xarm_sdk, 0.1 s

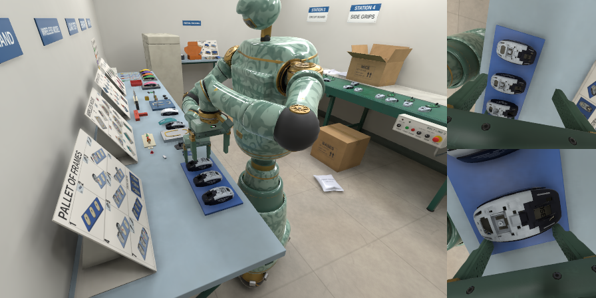R 341 -39 29, 1 5 -100, 100 -2 1, 93. L 361 195 200, 0 0 -100, 100 5 0, 103. Base. Camera 575 787 583, -35 -79 -51, -92 39 2
right.set_servo_cartesian([340.8, -39.2, 29.3, 179.4, -2.6, 88.8])
right.set_gripper_position(717)
left.set_servo_cartesian([361.0, 194.9, 199.7, 179.9, -0.1, 93.1])
left.set_gripper_position(795)
base.move(0.0, 0.0, 0.0)

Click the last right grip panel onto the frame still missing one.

right.set_servo_cartesian([340.4, -38.1, 28.9, 179.4, -2.9, 88.6])
right.set_gripper_position(646)
left.set_servo_cartesian([361.1, 195.2, 199.4, 179.9, -0.1, 93.1])
base.move(-0.1, -0.2, 0.0)
